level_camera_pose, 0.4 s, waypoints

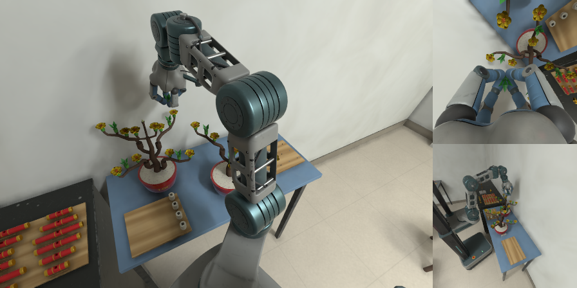R -165 388 622, -22 93 31, -87 -4 -49, 7, tips 0 -12 157, 15 0 156, 0 14 157, -13 0 157. Base. Head -45 44. Camera 788, 0 69 72, 100 0 0
R459597406478593531413496451007t500500500i500500500m500500500r500500500 B500500500 E500500

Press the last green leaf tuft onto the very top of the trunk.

R439597399495600505417499444000t500509496i491501496m501486492r511501495
